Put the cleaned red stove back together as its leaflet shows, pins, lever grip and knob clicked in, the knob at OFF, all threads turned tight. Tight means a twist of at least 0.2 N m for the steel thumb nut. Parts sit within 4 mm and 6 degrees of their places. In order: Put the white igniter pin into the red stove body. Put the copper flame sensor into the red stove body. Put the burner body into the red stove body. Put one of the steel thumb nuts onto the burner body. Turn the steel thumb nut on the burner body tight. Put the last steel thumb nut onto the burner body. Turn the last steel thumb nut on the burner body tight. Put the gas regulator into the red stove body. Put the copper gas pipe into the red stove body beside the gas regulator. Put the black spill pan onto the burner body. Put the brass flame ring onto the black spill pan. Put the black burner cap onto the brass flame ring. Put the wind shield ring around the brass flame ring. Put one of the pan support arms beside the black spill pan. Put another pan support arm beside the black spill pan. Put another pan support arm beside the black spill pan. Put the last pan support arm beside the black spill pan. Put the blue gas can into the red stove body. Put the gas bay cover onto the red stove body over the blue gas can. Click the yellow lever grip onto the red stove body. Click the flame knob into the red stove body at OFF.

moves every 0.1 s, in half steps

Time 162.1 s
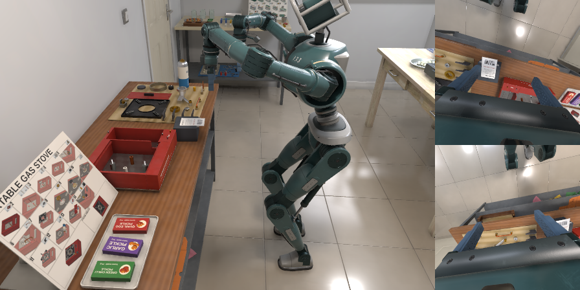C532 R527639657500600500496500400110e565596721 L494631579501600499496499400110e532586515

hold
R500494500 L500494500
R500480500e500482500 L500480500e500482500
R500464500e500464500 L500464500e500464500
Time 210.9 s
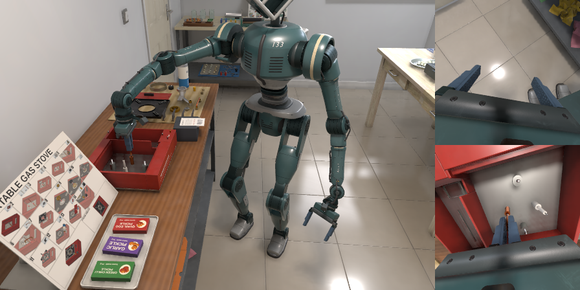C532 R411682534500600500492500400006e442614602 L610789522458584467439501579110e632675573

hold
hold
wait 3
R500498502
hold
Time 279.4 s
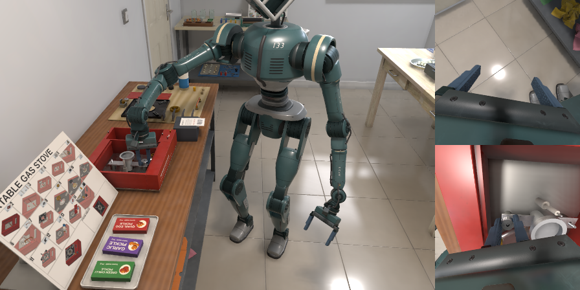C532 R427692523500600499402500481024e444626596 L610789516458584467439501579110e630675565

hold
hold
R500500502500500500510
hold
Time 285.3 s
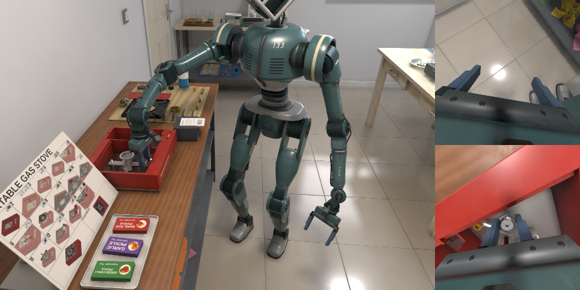C532 R427693523500600500467500406034e444624595 L610789516458584467439501579110e630675565

R500500500500394500500e496490501
R500500500502394500500
R500498500502400500500
R500500500500436500500
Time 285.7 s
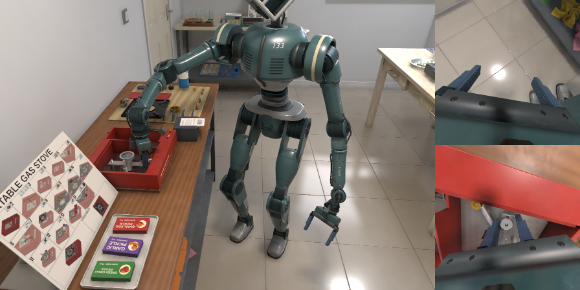C532 R427692523500600500540500408034e443623595 L610789516458584467439501579110e630675565

R500500500500476500500
hold
hold
R500500500500500500466
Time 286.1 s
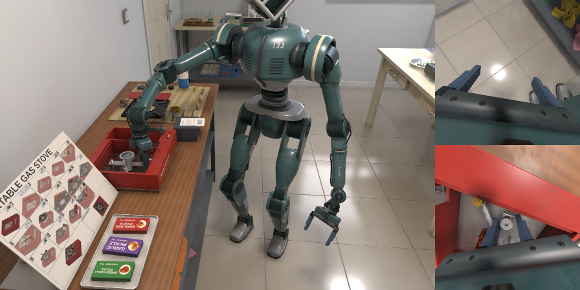C532 R427692523500600500550500413034e443623595 L610789516458584467439501579110e630675565

hold
hold
hold
R500500498500508500500
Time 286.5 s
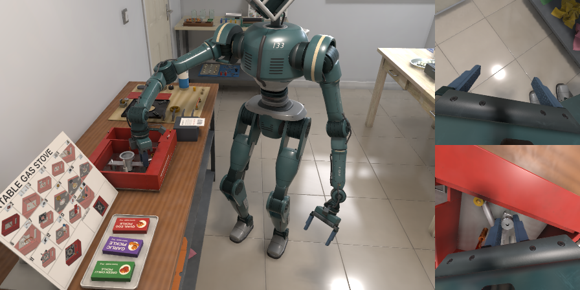C532 R427692523499600500550500413025e443623596 L610789516458584467439501579110e630675565

R500500498500542500500
R500500498498582500500
R502500499498604500500
R502500499498610500500e500500500
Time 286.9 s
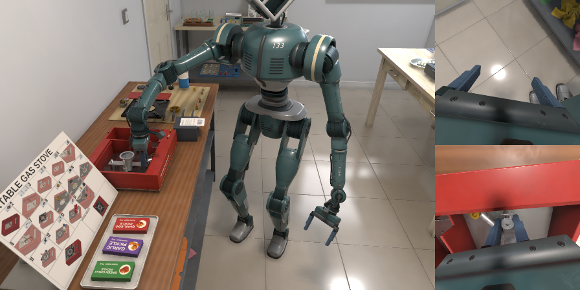C532 R427692523500600500496500400025e444624596 L610789516458584467439501579110e630675565

R503500497498612500500
R500500498498610500500
R500500498498608500500
R499500498498610500500
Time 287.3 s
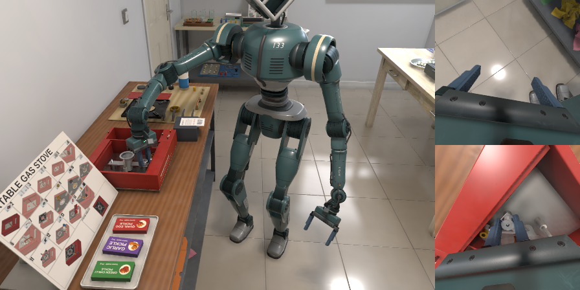C532 R427692523500600500427500432025e444625596 L610789516458584467439501579110e630675565

R498500500500610500500e502502499
R498502500500602500500
R500502500500568502500
hold
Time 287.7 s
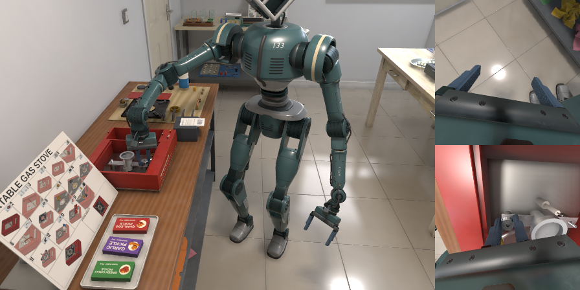C532 R427692523500600500402500481025e444626595 L610789516458584467439501579110e630675565

hold
hold
R500500502500502500510
hold
R500500500500500500500
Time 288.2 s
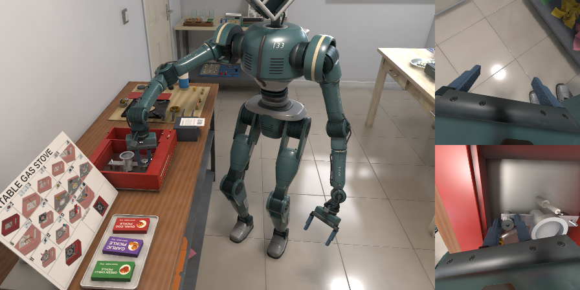C532 R427693523500600500401500483034e444626596 L610789516458584467439501579110e630675565

hold
hold
R500500500
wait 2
R500500500500458500500
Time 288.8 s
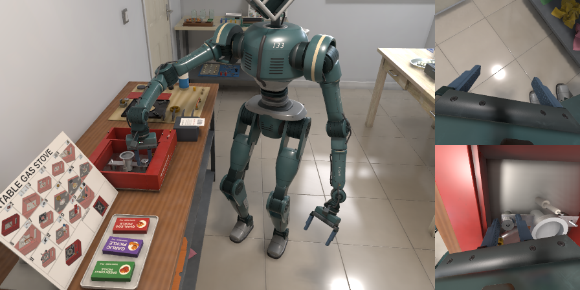C532 R427693523500600500401500483034e444626595 L610789516458584467439501579110e630675565

R500500500500414500500
R500500500500396500500e496490499
R500500500502394500500
R498500500502394500500
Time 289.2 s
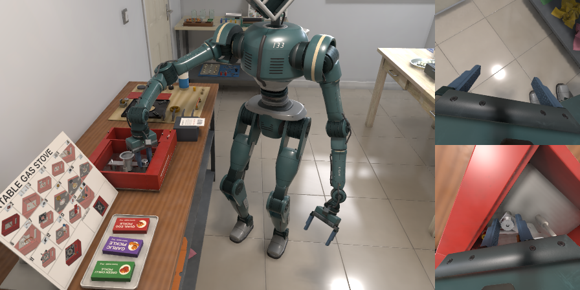C532 R427693523500600500434499425034e444624595 L610789516458584467439501579110e629675565

R500500500500394500500
R500498500500394500500
R500500500502394500500e498492500
R500500500502394500500
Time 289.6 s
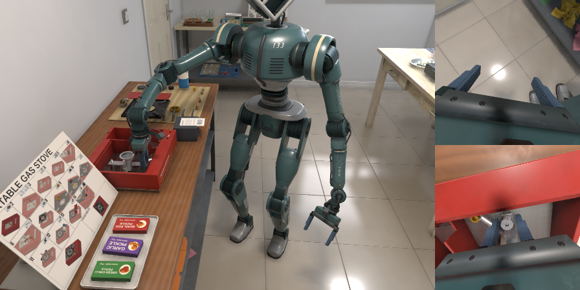C532 R427693523499600499504500400034e444624596 L610789516458584467439501579110e630675565

R500500500502400499500
R500498500500436500500
R500500500500476500500
R500500500500496500500
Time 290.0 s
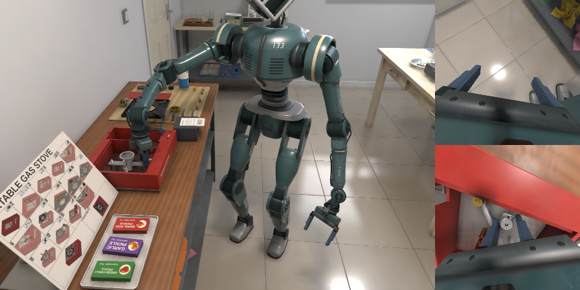C532 R427692523500600500550500413034e443623596 L610789516458584467439501579110e630675565

hold
R500500500500500500466
R500500500
hold
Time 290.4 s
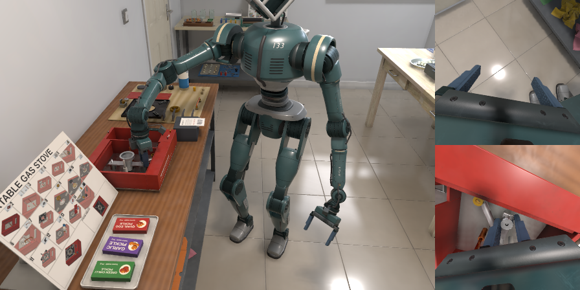C532 R427692523500600500550500413026e443623595 L610789516458584467439501579110e630675565

hold
R502500499500508500500
R500500498500544500500
R500500498498582500500e500500498
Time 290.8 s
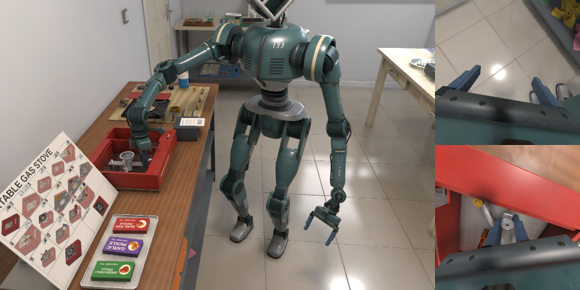C532 R427692523500600500546500411025e444623595 L610789516458584467439501579110e630675565

R502500499498604500500
R502500499498608500500
R503500497498610500500
R500500498498610500500e499502496
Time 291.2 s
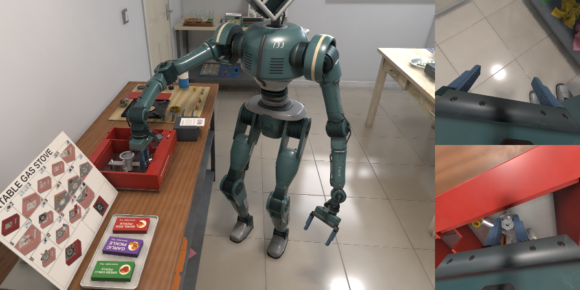C532 R427692523500600500477500403025e444624596 L610789516458584467439501579110e629675565

R500500498498608500500
R498500500500610500500
R498500500500610500500
R500502500500602502500
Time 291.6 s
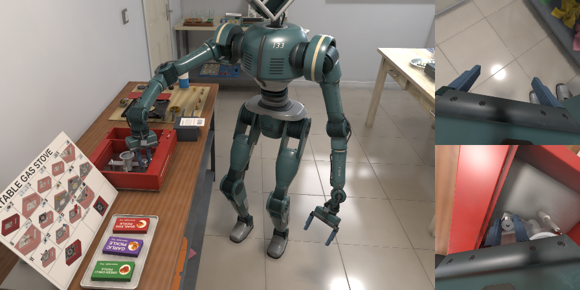C532 R427692523500600500411500454025e444625595 L610789516458584467439501579110e630675565

R500502500500568502500
hold
hold
hold
